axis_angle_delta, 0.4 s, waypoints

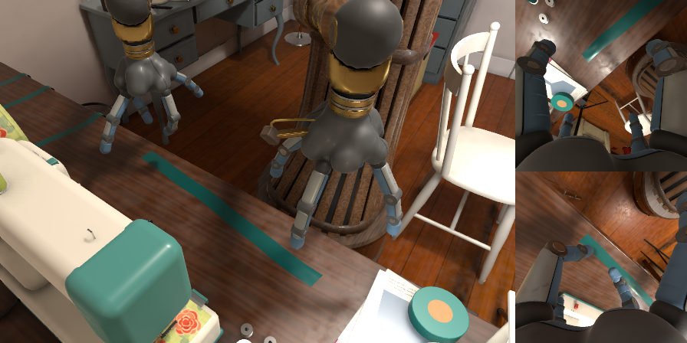R 599 -232 880, -1 0 -100, 6 100 0, 50, tips 0 -35 179, 141 0 160, 0 35 179, -141 0 160. L 630 240 948, 0 0 -100, 0 -100 0, 195, tips 0 110 179, 110 0 179, 0 -110 179, -110 0 179. Camera 1047 382 1409, -59 -42 -69, -58 81 0

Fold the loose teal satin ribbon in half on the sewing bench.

right position: 2.2 -1.1 -2.2; rotation: -0.05 -0.38 -0.92 1.6; gripper: 5.0; thumb: 0.0 0.0 0.0; index: 0.0 0.0 0.0; middle: 0.0 0.0 -0.1; ring: 0.0 0.0 0.0
left position: -0.1 9.0 2.7; rotation: 0.47 0.49 0.73 0.1
